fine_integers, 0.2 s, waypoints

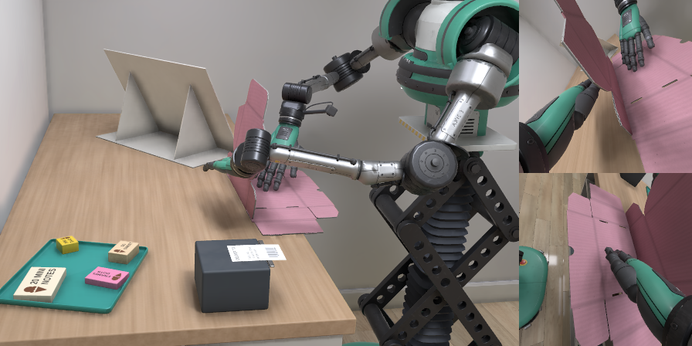R 365 -87 867, -8 -14 -99, 52 84 -17, 30, tips 56 104 74, 27 144 97, 4 154 101, -17 144 98, -40 121 88. L 518 151 899, 6 -26 -96, -20 94 -27, 28, tips 53 -105 74, 27 -144 97, 5 -153 102, -18 -145 97, -40 -122 85. Base. Camera 652 1472 1403, -13 -94 -31, -99 12 5
36522,-8689,86703,-8456,-29749,2516,3035,5594,10354,7398,2721,14365,9684,421,15413,10105,-1727,14429,9806,-3963,12075,8803,51772,15112,89905,-3242,30593,-4202,2839,5290,-10517,7396,2668,-14381,9679,455,-15331,10223,-1753,-14539,9694,-3993,-12239,8496,0,0,0

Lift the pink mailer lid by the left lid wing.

36050,-9329,85610,-8358,-29310,3630,1539,5595,10356,7390,2712,14362,9690,510,12836,12254,-1649,14365,9869,-4019,12286,8512,48462,14640,88772,-3170,30697,-4179,2984,5719,-10386,7410,2666,-14348,9592,445,-15327,10235,-1786,-14489,9733,-3998,-12239,8493,-3,0,0
